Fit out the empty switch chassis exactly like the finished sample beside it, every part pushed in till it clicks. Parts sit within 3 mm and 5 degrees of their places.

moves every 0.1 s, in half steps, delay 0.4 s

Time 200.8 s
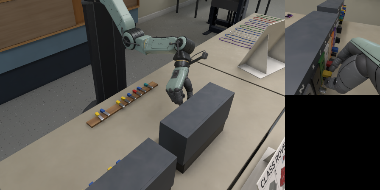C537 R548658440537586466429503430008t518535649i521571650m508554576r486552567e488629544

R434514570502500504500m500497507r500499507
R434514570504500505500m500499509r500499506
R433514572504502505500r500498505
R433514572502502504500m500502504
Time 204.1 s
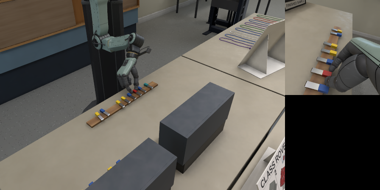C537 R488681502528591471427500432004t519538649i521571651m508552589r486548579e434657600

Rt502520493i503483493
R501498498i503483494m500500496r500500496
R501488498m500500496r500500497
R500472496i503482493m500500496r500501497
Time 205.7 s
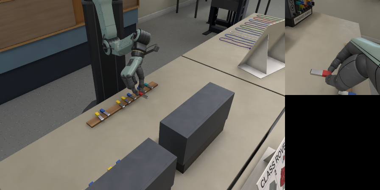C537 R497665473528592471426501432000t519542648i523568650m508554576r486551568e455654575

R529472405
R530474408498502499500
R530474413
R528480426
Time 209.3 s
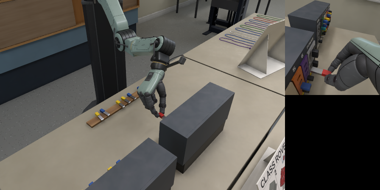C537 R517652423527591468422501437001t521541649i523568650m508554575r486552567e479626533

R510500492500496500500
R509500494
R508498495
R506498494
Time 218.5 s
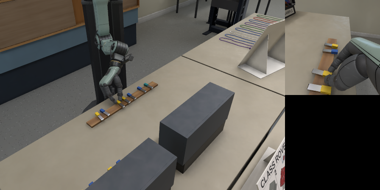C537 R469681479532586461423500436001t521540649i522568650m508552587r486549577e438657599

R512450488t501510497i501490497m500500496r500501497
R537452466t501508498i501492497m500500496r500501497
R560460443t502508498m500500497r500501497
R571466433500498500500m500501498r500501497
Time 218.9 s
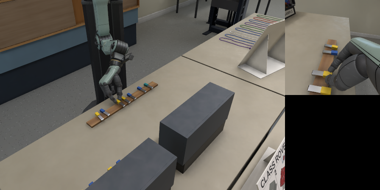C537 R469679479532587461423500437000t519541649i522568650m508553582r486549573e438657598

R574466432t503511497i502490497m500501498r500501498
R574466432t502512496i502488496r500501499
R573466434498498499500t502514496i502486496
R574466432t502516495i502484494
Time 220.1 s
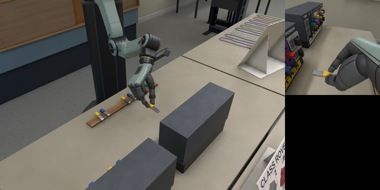C537 R510654440533586462425500434000t520541649i522568650m508554576r486551568e467644552

R518498483
R510500492t503516495i503485494
Rt502510497i501490497
Rt502508498i501492498
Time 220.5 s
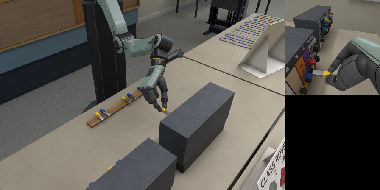C537 R521651430533586462425500434000t520541649i522568650m508554576r486551568e476634542

hold
R500502500498498499500
R503504499495494492500
R505506499491490488500
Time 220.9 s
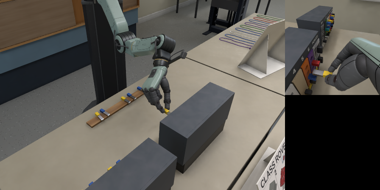C537 R523651429533586461425500434001t520541649i521569650m508554576r486551568e478632540

R506502494492492490500
R507500492t502510497i502490496
R510500492t501509498i501491497
R509502494
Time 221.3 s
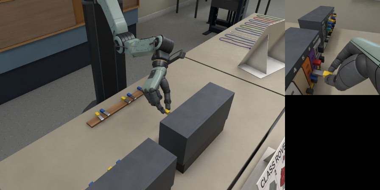C537 R524651428538584460427501432001t521541649i521569651m508554575r486551568e476633541

R508500495
R505498496
hold
hold
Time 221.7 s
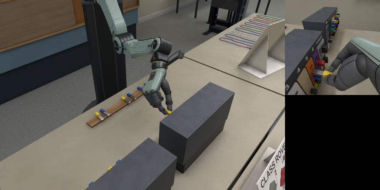C537 R526652427541582459429501430001t521541649i521569650m508554575r486551568e475634542

R500500500
hold
R501500498t502510497i502489496m500500501
R506500494t503516495i503484494
R513498489t502518494i503482493
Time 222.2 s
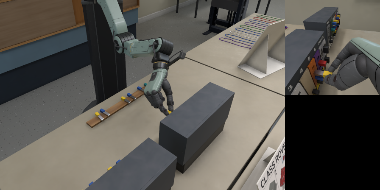C537 R527652426541582459429501430001t521541649i521569651m508554575r486551568e476634541

R515498486t502519494i503482493
R515500486
R518500485t503518494m500500499
R518500485t504520493i504480492
R517500487t505524491i504476490
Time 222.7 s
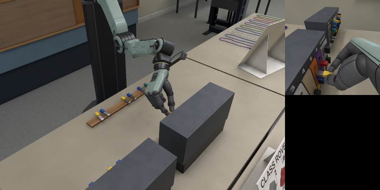C537 R528652425541582459429501430001t521541649i522568650m508554576r486551568e477632540

R513500489t506527490i505472488
R512500491t506531487i506469485
R510500492t507534485i507466483
R509500494t508537482i508463480
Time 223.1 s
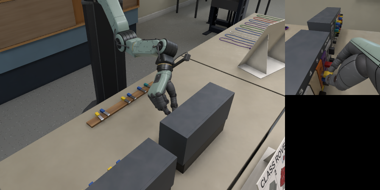C537 R531651422541582459428501430000t519542649i522569650m509554576r486551568e479629537

Rt508537483
hold
hold
R501502498500500500500
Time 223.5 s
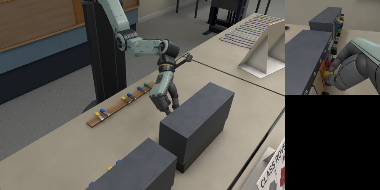C537 R532651421541582459428501430000t519542648i522568650m509554575r486551568e480628536

hold
hold
hold
R500500500
hold
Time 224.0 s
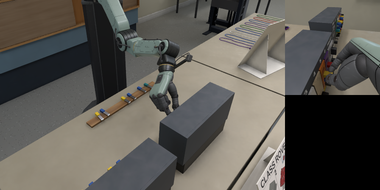C537 R532651421541582459428501430000t520543648i522568650m509554575r486551568e480628536

hold
hold
R501500498t507535484i507465482
Rt503518494i503482493
Rt501500500i500500501
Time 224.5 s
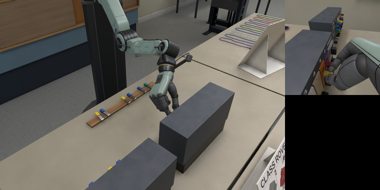C537 R532651421541582459428501430000t520543648i522568650m509554575r486551568e480628537

Rt500499500i500501500
hold
Rt501500500i500500499
Rt501499500i500501500
Rt500496499i499505499m500500502r500499501
Rt500496499i499506499m500499506r500498506
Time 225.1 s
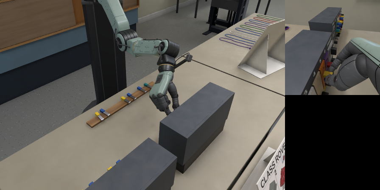C537 R532651421541582459428501430002t520540649i521570651m509554575r486551568e480628536

Rt500497500i499505500m500497507r500497508
Rt500500501m499499508r500498508
R482502517i499504501m499500504r500499506
R459506545t500501500i499504501m500500503
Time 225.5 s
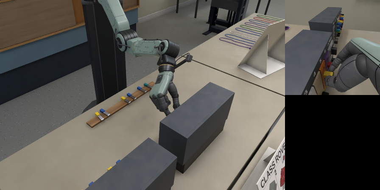C537 R532651421541582459428501430006t520538648i521572650m509553577r486551568e480628536

R443514566502500501500m500500503
R442518577504500505500i500499500r500500501
R444522581506500506500m500500503
R446526582504500505500m500501502
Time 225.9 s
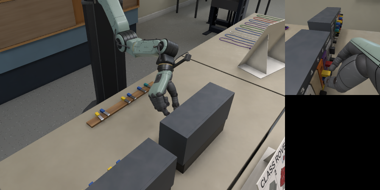C537 R530652424541582459428501430008t520537649i521576650m508552585r486548578e479630538

R444526581504500505500m500501502
R443526582506500506500
R443524582506500506500
R444524581506500506500
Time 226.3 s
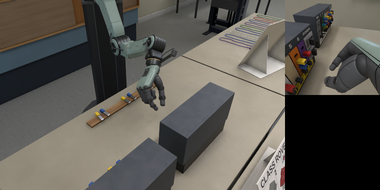C537 R517656441538584461428501430008t520537649i521576650m508551588r486548579e470641550

R446526582507500504500
R446526582507500504500
R444526581506500506500
R443528582506500506500
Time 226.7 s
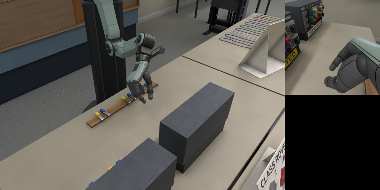C537 R504661458535586463428500430008t520537649i521576650m508552590r486548579e460650565

R446528582506500506500
R446528582506500506500
R449526577504500505500
R455522566504500505500
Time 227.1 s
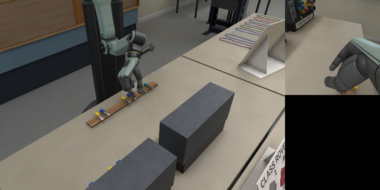C537 R492666476532589467428500430008t520537649i521576650m508552590r486548579e450655580

R469516544
R487508518
hold
hold
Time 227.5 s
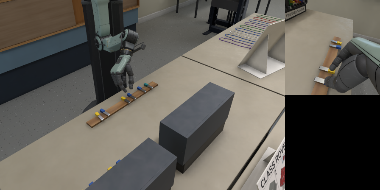C537 R481672493529591469428500431008t520537649i521576650m508552590r486548579e438657597

R501502498
R507510492502502501500
R514518488
R515524486
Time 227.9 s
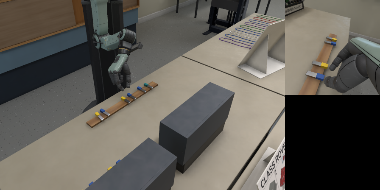C537 R478674497528591470428500430008t520537649i521576650m508552590r486548579e434657602

R512528488
R506526494
R503520499
R502512501
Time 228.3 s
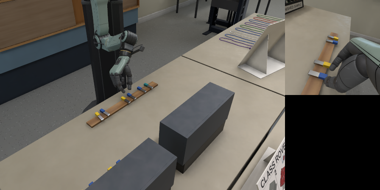C537 R480676495528591471427500431008t520537649i521576650m508552590r486548579e435657601

hold
hold
hold
Rt500502500i501496500
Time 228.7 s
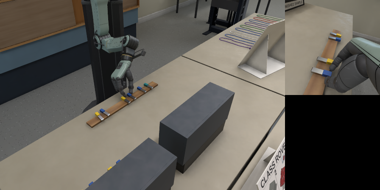C537 R481681494528591471427500431008t520537649i521576650m508552590r486548579e435657600

Rt500504500i501495500
Ri501495500
Rt499505500i500495500
Rt499505500i500495500
Rt500503500i500499500
R499504497502502501500t500507498i501493498m500500499r500501499
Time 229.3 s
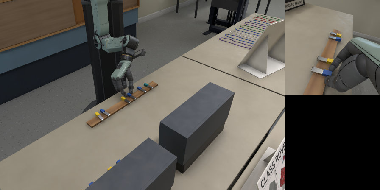C537 R481681494528591471428500431005t520538649i522572650m508552590r486548579e435657600

Rt501514495i502487495m500500496r500500497
Rt502519493i503482493r500500496
R500504500m500500496
R500498500i503483494m500500496r500500497
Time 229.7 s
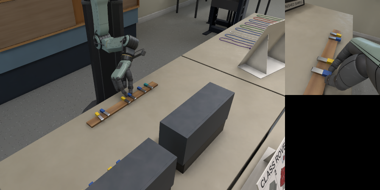C537 R481681494528591471427500431002t520540649i521570651m508552590r486548579e435657600

R500488500m500500496r500500497
R502470497t502518494m500500496r500501497
R507454492i503482493m500500496r500501497
R527450479
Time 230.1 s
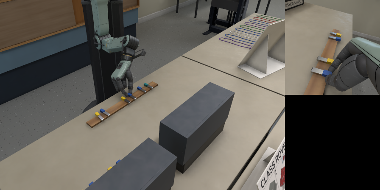C537 R481681494528592471427501432000t520541648i522568650m508552585r486548575e435657600

R554460458500500500500m500500497r500501497
R573466441
R579468438500502500500m500501497r500501498
R579466438
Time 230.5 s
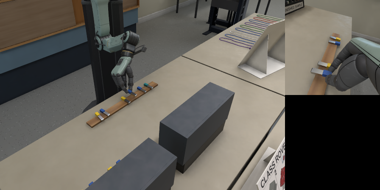C537 R482674493528592471427500432000t519542648i522568650m508553580r486549571e437657597

R578466440r500502498
R579468438498500499500
R578468437498502499500
R578468437
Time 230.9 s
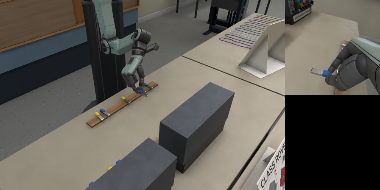C537 R498667481527592471426500432000t519542648i522568650m508553576r486550569e451656581

R579468438
R576468441499500497500
R572470443499502497500
R562478451
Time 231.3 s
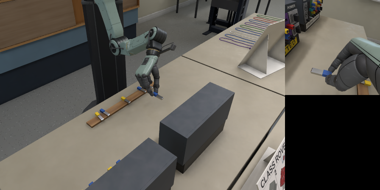C537 R516659467527592470425500433000t519542648i522568650m508554576r486552567e466649566

R548488459498500499500
R535494470
R524498480
R514500488
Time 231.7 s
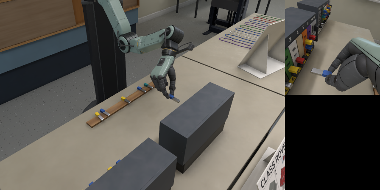C537 R532653454527591470425501434000t519542648i522568650m508554576r486552567e481638552

hold
hold
hold
R504500498498500499500
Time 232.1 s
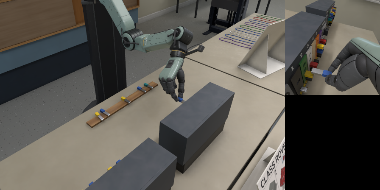C537 R539652448527591470425500434000t519542648i522568650m508554576r486552567e487631546

R509500494
R510500495498498499500
R509500496498498499500
R508500495
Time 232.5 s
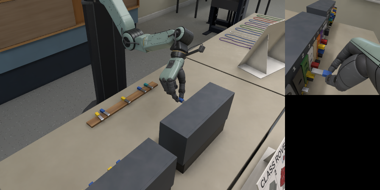C537 R540652448527591469425500434000t519542648i522568650m508554576r486552567e488630546

R506498494
R506500494
R506500494t503518494
hold
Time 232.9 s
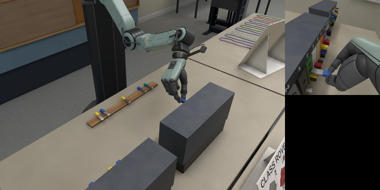C537 R542652446528591468425500433000t519542648i522568650m508554576r486552567e488630546

hold
hold
R506500494
R512500488
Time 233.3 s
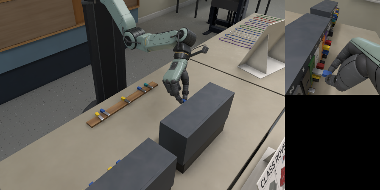C537 R544652445528591468425500433000t519542648i522568650m508554576r486552567e490628545

R515500486
R515500486
R518498485
R517500484
R515500486t505517495
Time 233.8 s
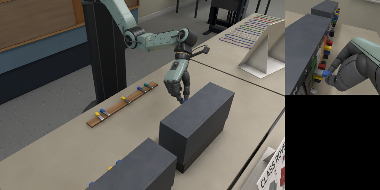C537 R545652444528591468425500433000t519542648i522568650m508554576r486552567e491627543

R513500489
R511500493
R510500492
hold
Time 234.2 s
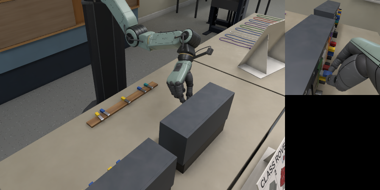C537 R548652441528591469425500434000t518542648i522568650m508554576r486552567e493623541

hold
Rt507518494
hold
hold
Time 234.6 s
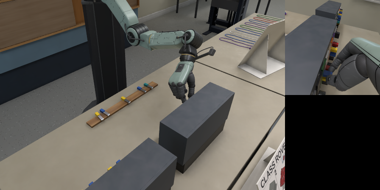C537 R549652440528591469425500434000t518542648i522568650m508554576r486552567e494621540

R501502498500500500500
hold
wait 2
R500500500
hold
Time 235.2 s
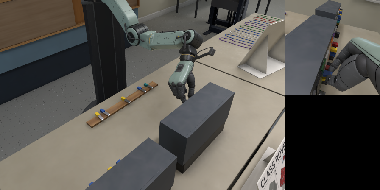C537 R549652440528591469425500434000t519542648i522568650m508554576r486552567e494622540

hold
R501500498
R500500500
hold
hold
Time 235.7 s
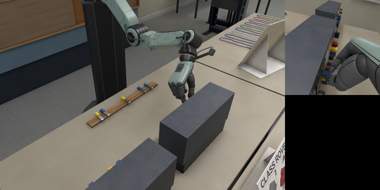C537 R549652440528591469425500434000t519542648i522568650m508554576r486552567e494622540

hold
Rt504514496i502486495
Rt502505499i501495499
Rt500499500i500501500
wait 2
Rt501500500i500501500
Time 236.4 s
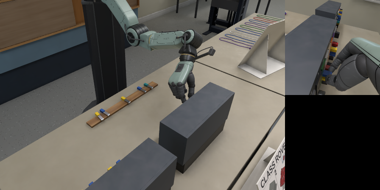C537 R549652440528591469425500434001t519541649i522569650m508554576r486552567e494622540

Rt501498500i500502500
Rt500496500i499504500
hold
Rt500498500i499503500m500499505r500498505
R498500503t500501500r500497508
R482502522498500499500m500497506r500497508
R461506544498498499500t500501500m500500507r500499506
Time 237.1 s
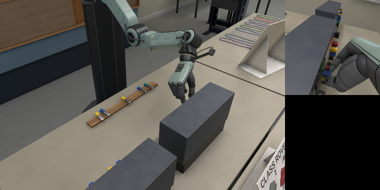C537 R549652440528591469425500434006t519538649i521572650m508554576r486552567e494622540

R451512562498498499500r500499505
R449518577498498499500m500502504
R449524584498498499500m500500503r500500502
R450526587498498499500m499500503
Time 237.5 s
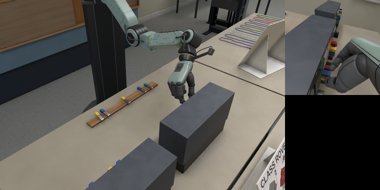C537 R547652442528591468425500433008t519537649i521575650m508552581r486549574e492624542

R449526588498498499500
R447526587499496497500m500500501
R450524587
R450526587500498500500
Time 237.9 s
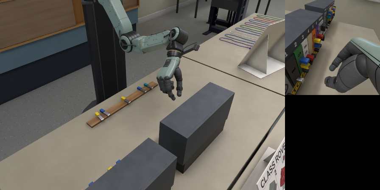C537 R537655458530590467427500432008t519537649i521575650m508553587r486548579e482639555

R450526587498498499500
R449526588498496499500
R447526587
R450528587499498497500
